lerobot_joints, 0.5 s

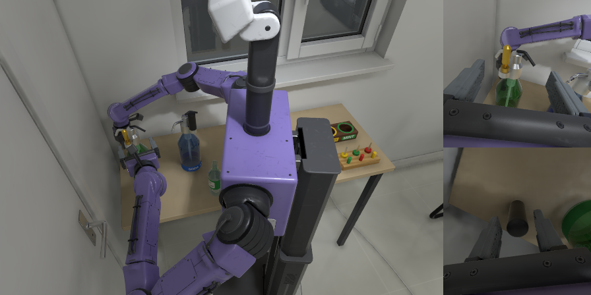R joints 76 44 78 60 -66 -78 -21, 592 -360 64, 0 0 -100, -87 49 0, 50. L joints 54 34 102 123 -2 31 47, 442 -127 324, 47 -87 -14, -88 -47 0, 94. Torso joints 835. Base. Camera 83 585 1075, 7 -69 -72, -100 -8 -2
{"right_j1.pos": 76.0, "right_j2.pos": 43.5, "right_j3.pos": 77.8, "right_j4.pos": 60.4, "right_j5.pos": -66.1, "right_j6.pos": -77.9, "right_j7.pos": -21.1, "right_grip.pos": 53, "left_j1.pos": 53.9, "left_j2.pos": 33.7, "left_j3.pos": 101.9, "left_j4.pos": 122.5, "left_j5.pos": -2.4, "left_j6.pos": 31.1, "left_j7.pos": 46.7, "left_grip.pos": 100, "t1.pos": 834.6, "forward.pos": 0.0, "left.pos": 0.0, "turn_left.pos": 0.0}

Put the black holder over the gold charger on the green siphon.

{"right_j1.pos": 75.8, "right_j2.pos": 43.4, "right_j3.pos": 77.6, "right_j4.pos": 60.3, "right_j5.pos": -66.3, "right_j6.pos": -77.3, "right_j7.pos": -21.0, "right_grip.pos": 0, "left_j1.pos": 53.9, "left_j2.pos": 33.7, "left_j3.pos": 102.0, "left_j4.pos": 122.5, "left_j5.pos": -2.3, "left_j6.pos": 31.1, "left_j7.pos": 46.7, "left_grip.pos": 100, "t1.pos": 834.6, "forward.pos": -0.2, "left.pos": 0.0, "turn_left.pos": 0.0}
